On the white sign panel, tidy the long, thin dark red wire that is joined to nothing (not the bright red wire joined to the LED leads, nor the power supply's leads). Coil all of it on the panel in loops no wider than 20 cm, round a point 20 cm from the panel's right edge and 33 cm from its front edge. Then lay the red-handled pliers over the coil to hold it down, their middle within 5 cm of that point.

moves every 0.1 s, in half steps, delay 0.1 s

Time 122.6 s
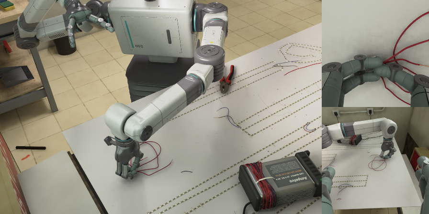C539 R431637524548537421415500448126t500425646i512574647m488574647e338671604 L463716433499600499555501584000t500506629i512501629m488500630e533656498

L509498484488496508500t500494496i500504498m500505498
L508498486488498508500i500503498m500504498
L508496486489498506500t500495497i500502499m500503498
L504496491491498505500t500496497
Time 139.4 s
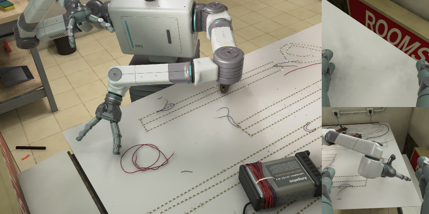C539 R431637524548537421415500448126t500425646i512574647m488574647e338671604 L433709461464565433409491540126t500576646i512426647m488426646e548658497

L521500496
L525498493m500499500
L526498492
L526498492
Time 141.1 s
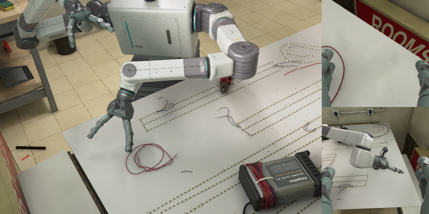C539 R431637524548537421415500448126t500425646i512574647m488574647e338671604 L446701457464564433409491540126t500575646i512426647m488425647e562654498

L615494468
L617496468e602498541
L617494468e597496547
L614494469
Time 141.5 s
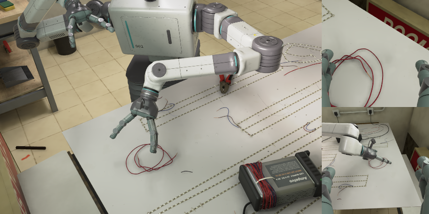C539 R432637524548537421415500448126t500425646i512574647m488574647e338671604 L471699450463564433409490540126t500575646i512426647m488427647e588653508

L604506472
L595520472
L569528478
L541526485
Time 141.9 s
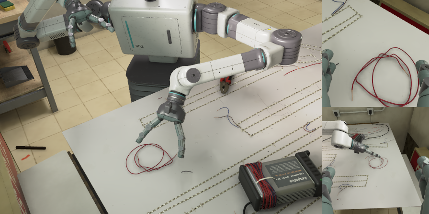C539 R432637524548537421415500448126t500425646i512574647m488574647e338671604 L492701444463564433409490540126t500575646i512426647m488427647e602655517

L518516495
hold
hold
hold
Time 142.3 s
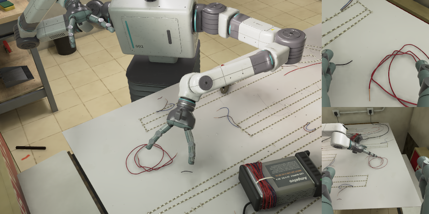C539 R432637524548537421415500448126t500425646i512574647m488574647e338671604 L495704443463564433409490540126t500575646i512426647m488427647e603656519

hold
hold
L499498502
hold
L499496502
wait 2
L499510502
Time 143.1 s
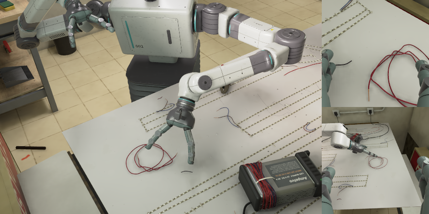C539 R432637524548537421415500448126t500425646i512574647m488574647e338671604 L495704443463564433409490540126t500575646i512426647m488427647e603656518

L499524502
L499530502
L500526500
L500516496e491500491
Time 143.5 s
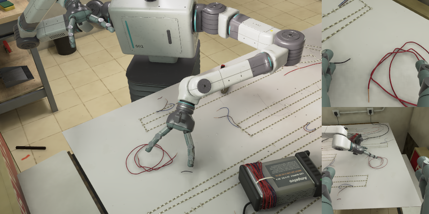C539 R432637524548537421415500448126t500425646i512574647m488574647e338671604 L495709443463564433409490540126t500575646i512426647m488427647e602658518

L499504488
L499498482
L497498481
L495498482
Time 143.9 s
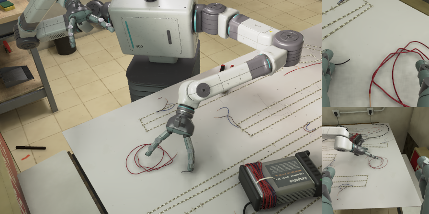C539 R432637524548537421415500448126t500425646i512574647m488574647e337671604 L494711441464564433409491540126t500575646i512426647m488426647e601657517

L492498483
L489498484
L490498487
L494498493
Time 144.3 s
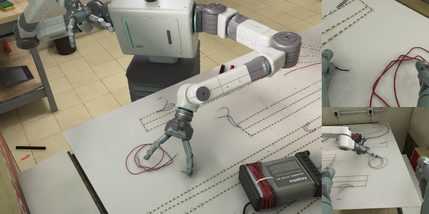C539 R432637524548537421415500448126t500425646i512574647m488574647e337671604 L493711437464565433409491540126t500575646i512426647m488426646e599658515

L498498499
hold
hold
L502484505
L500466509
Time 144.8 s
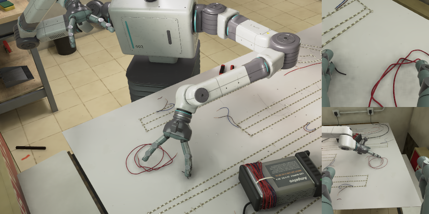C539 R432637524548537421415500448126t500425646i512574647m488574647e337671604 L492711436464565433409491540126t500575646i512426647m488425646e598658514

L487446514
L464438521
L437454529
L415478535e435486458
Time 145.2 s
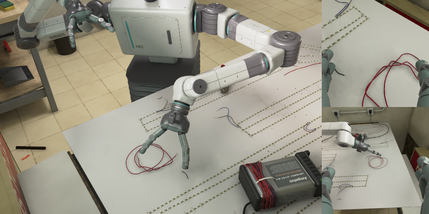C539 R432637524548537421415500448126t500425646i512574647m488574647e337671604 L489702438463564433409490540126t500575646i512426647m488426647e597655513

L402492538
L403496536
L412506536
L425514530
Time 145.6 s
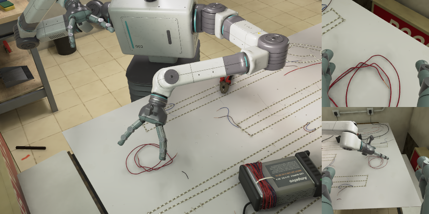C539 R431637524548537421415500448126t500425646i512574647m488574647e337671604 L468700446464565433409490540126t500575646i512426647m488426647e580654503

L448522523
L472524514
L493514506
L501504503
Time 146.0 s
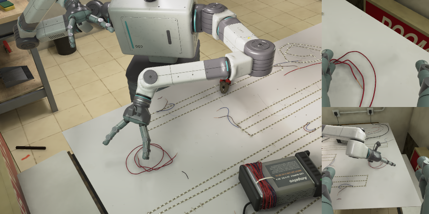C539 R431637524548537421415500448126t500425646i512574647m488574647e337671604 L458704450464564433409491540126t500575646i512426647m488426647e573656501

hold
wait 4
L504496502
hold
L504496502
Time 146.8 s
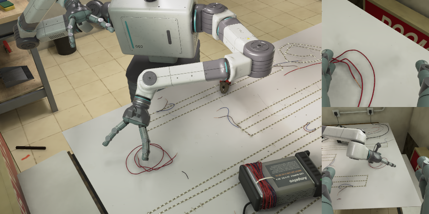C539 R431637524548537421415500448126t500425646i512574647m488574647e337671604 L459705450463564433409490540126t500575646i512426647m488426647e573656501

hold
hold
L502510501
L502520501
L501526503
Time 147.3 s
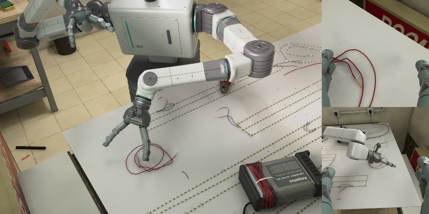C539 R432637524548537421415500448126t500425646i512574647m488574647e337671604 L459707450464565433409490540126t500575646i512426647m488426647e573657501

L502522501
L501514494e492502499
L498504484
L494498478
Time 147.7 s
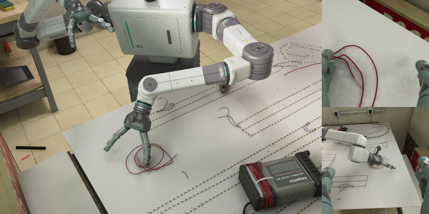C539 R432636524548537421415500448126t500425646i512574647m488574647e338671604 L458710448464564433409491540126t500575646i512426647m488426647e572657501

L494500480
L494498478
L497496481
L499496488
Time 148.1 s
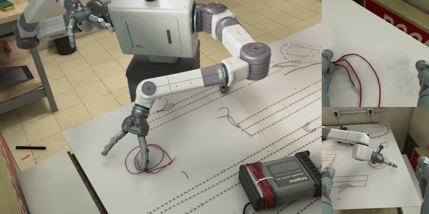C539 R431637524548537421415500448126t500425646i512574647m488574647e338671604 L457711443464565433409491540126t500575646i512426647m488426647e570658500

hold
hold
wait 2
L507480510t500497500i500503500m500503500
L512460516t500492500i500509500m500508500
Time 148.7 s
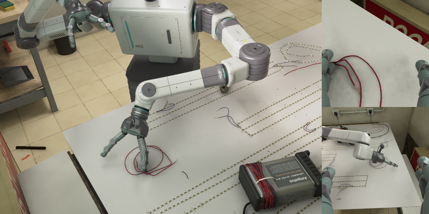C539 R431637524548537421415500448126t500425646i512574647m488574647e338671604 L457710443464565433409490540126t500574646i512427647m488427647e570658500

L524432524500500500500t500489500i500511500m500512500
L540420529503500499500t500490499i500510499m500511499
L566424534504498495500t500492499i500510499m500511499
L590446540508496492500t500493500i500510500m500511500
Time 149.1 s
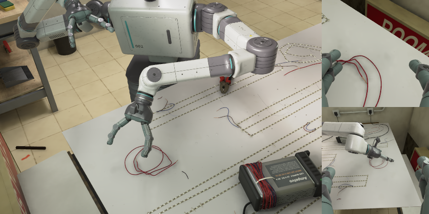C539 R431637524548537421415500448126t500425646i512574647m488574647e338671604 L463697448464565433409490540107t500563646i512439647m488439647e575653502

L603460543510494493500t500494500i500512500m500513500e581478540
L608460543510494493500t500494500i500512500m500513500e580478546
L604464542510494491500t500493500i500511500m500511500e577484549
L606462542510494491500t500492500i500505500m500505500e576492555
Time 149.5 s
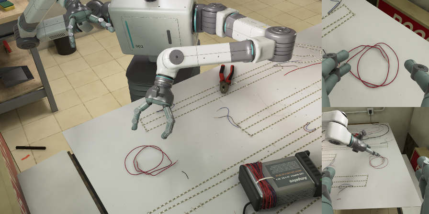C539 R432637524548537421415500448126t500425646i512574647m488574647e337671604 L486688457470571437407493536083t500554646i512454647m488455646e595648513

L606462542510494491500t500492500i500505500m500504500e574494561
L604462542509496491500t500491500m500502500e568498563
L606462542510496491500t500501500m500503500e565496570
L604466542510494491500t500492499i500510499m500510499e561502571
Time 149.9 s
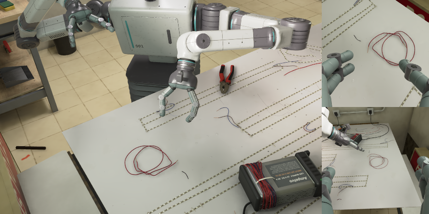C539 R432637524548538421415500448126t500425646i512574647m488574647e338671604 L508681466477577441405497532070t500546646i512458647m488459646e611647527

L599462539510494493500t500499500i500501500m500501500
L592470539509494491500t500496500m500498500
L570474529508496492500
L548482519
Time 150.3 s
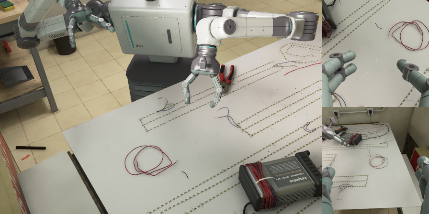C539 R432637524548537421415500448126t500425646i512574647m488574647e338671604 L525676473483581444404499529066t500543646i512460647m488461646e619648538

L524490510
hold
L499496502
hold
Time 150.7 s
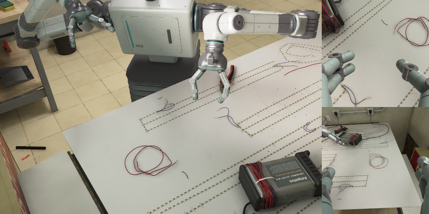C539 R432637524548537421415500448126t500425646i512574647m488574647e338671604 L529674474483582445404500529066t500543646i512459647m488459646e622649543

hold
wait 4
R501496503 L499498502
R501494503
R500488504e501492503 L499500502e497492497
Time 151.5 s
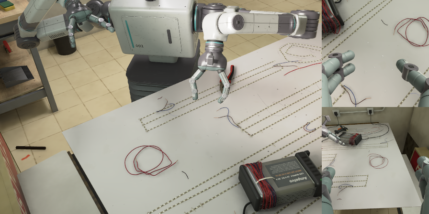C539 R432636524548537421415500448126t500425646i512574647m488574647e338671604 L529674474483582445404500529066t500543646i512459647m488459646e622649543

R500484504e501486507 Le498486499
R500480504e502480510 L500498504500500500500e499480502
R500480504e502480510 Le501478503
R499474502e504476511 Le501474503
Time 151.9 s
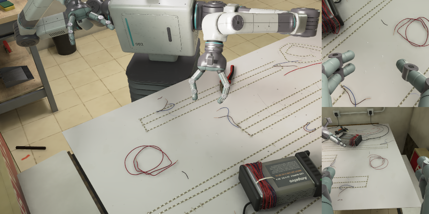C539 R432634524548537421415500448126t500425646i512574647m488574647e338668605 L529674474484582445404500529066t500543646i512459647m488459646e622647544

R499472502e503472512 L500498500e498472504
R501468503e505468513 Le498468504
R501466503e505466513 Le498466505
R501462503e505462513 Le499462506
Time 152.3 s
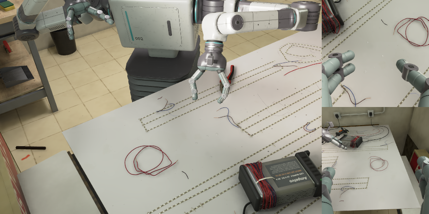C539 R432627524548537421415500448126t500425646i512574647m488574647e339660609 L529674474484582445404500528066t500543646i512459647m488459646e622639546

R501460503e505460513 Le498460505
R499458502e505460513 Le498458505
R499456502498500499500e505458513 Le497456503
R499456502e505458509 Le497458503
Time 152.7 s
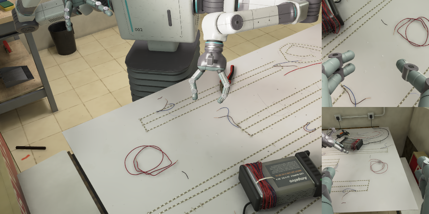C539 R432619524548537421415500448126t500425646i512574647m488574647e340651612 L529674474484582445404500528066t500543646i512459647m488459646e622631548

R499452502e505458502 Le497462503
R499450502e506456501 Le495462502
R501452503e506458501 Le496462500
R501458503e506462501 Le494466499
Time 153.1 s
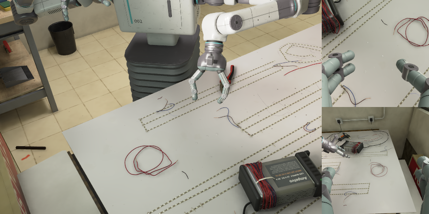C539 R432611524548537420415500448126t500425646i512574647m488574647e340644612 L529674474484582445404500528066t500543646i512459647m488459646e622625549

R499460502e507464503 Le494466499
R499462502e506462507 Le494464499
R499462502e506462505 Le494464499
R499460502e505462504 Le493466497
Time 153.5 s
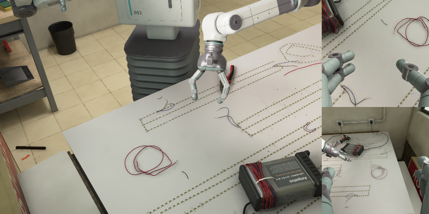C539 R432602524548537421415500448126t500425646i512574647m488574647e342634614 L529675474484582445404500528066t500543646i512459647m488459646e621616549

R501462503e505464503 Le493468497
R501462503e505464503 Le493468497
R501464503e505466504 Le493468497
R499464502e505466504 Le493468497
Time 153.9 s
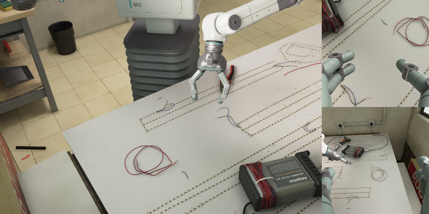C539 R432595524548537420415500448126t500425646i512574647m488574647e342629615 L529675474484582445404500528066t500543646i512459647m488459646e620611549

R499464502e505466503 Le491470496
R499462502e505464503 Le491470496
R501460503e505462503 Le491468496
R501462503e505460504 Le490466493
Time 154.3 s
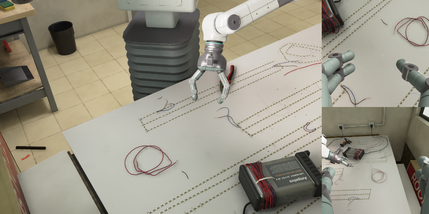C539 R432587524548537420415500448126t500425646i512574647m488574647e343620616 L529674474484582445404500528066t500543646i512459647m488459646e619603549

R499464502502500501500e504462506 L501496503e490468493
R499466502e504458511 Le490464493
R499468502e503462512 Le488466492
R501474503e500470509
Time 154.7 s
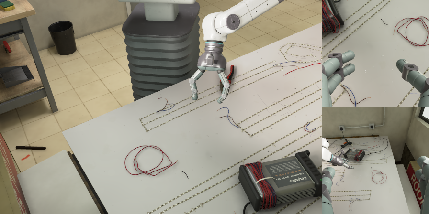C539 R432581524548537421415500448126t500425646i512574647m488574647e344614617 L529674474484582445404500528066t500543646i512459647m488459646e618597548

R499480502e501480503 Le494484495
R499480502e501484498 L499496502
R499482502e501486498
R501486503e501488498
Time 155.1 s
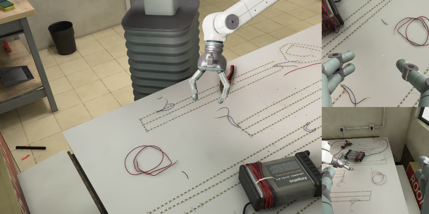C539 R432577524548538421415500448126t500425646i512574647m488574647e344607619 L529674474484582445404500528066t500543646i512459647m488459646e616592547

R501490503e501494498
hold
hold
hold
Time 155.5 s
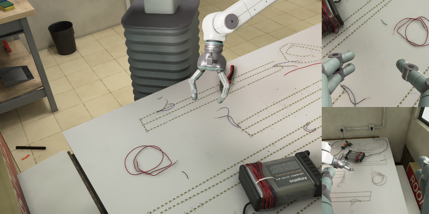C539 R432576524548538421415500448126t500425646i512574647m488574647e344606619 L529674474484582445404500528066t500543646i512459647m488459646e616592547

L508498517503500499500t500499500i500501500m500501500
L514504535505498498500t500493499i500505499m500505500
L522512561511498496500t500498500i500501500m500501500
L529516580515498496500t500493499i500506500m500506500
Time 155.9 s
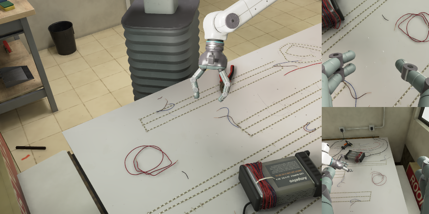C539 R432576523548538421415500448126t500425646i512574647m488574647e344606619 L530676479485584447404500528061t500539645i512462646m488461646e617592548

L536520594517498497500t500501500i500499500m500499500
L537524601518498495500i500499500
L538526604518498495500
L536524598518498495500
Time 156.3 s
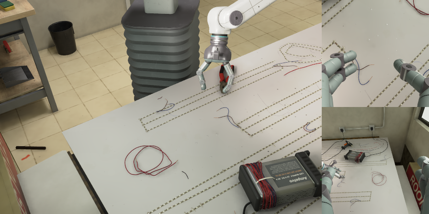C539 R432575524548538421415500448126t500425646i512574647m488574647e344606619 L538681500488590459404500526060t500539645i512462646m488461646e625593559

R499496502 L537524601520498494500
L537524601520498494500
L536524598518498495500
L535524600518498495500
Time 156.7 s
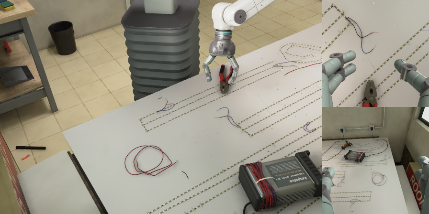C539 R432575524548538421415500448126t500425646i512574647m488574647e344606619 L546687521492595471403500525061t500539645i512461646m488461646e630593570

L533522595518498495500
L532520588516498494500
L526516567512498497500
L516510545510500498500
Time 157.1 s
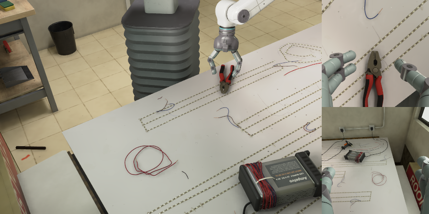C539 R432575524548538421415500448126t500425646i512574647m488574647e344606619 L552692539496598481403500524061t500539645i512461646m488461646e633592579

L507504523
hold
hold
hold
L503506512497498501500
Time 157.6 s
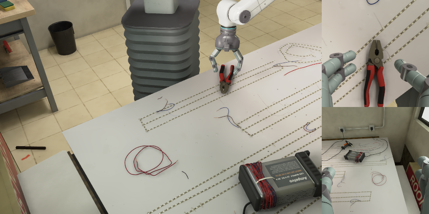C539 R432575524548538421415500448126t500425646i512574647m488574647e344607619 L553693541496599484403500524061t500539645i512461646m488461646e634592581

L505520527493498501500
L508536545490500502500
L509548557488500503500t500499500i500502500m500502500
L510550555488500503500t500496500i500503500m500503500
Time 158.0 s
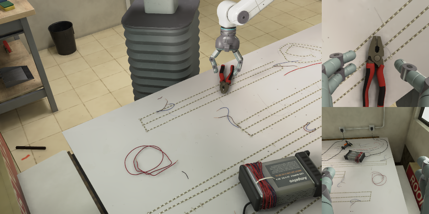C539 R432575524548538421415500448126t500425646i512574647m488574647e344606619 L555698547495598479403500523061t500539645i512461646m488461646e634592583

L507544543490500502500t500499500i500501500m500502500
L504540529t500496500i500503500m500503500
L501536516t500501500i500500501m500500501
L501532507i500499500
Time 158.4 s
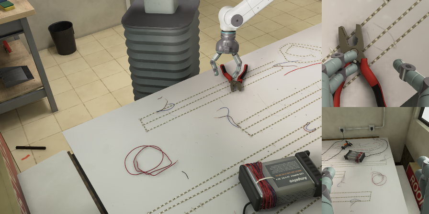C539 R432575524548538421415500448126t500425646i512574647m488574647e344607619 L556708555494596473403500523056t500537645i512464646m488464646e633594579

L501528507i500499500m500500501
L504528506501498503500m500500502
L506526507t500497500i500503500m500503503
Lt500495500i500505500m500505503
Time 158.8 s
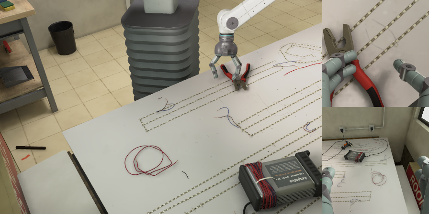C539 R431575524548537421415500448126t500425646i512574647m488574647e344606619 L555709555497596472403504523058t500538645i512463647m488462643e632596576

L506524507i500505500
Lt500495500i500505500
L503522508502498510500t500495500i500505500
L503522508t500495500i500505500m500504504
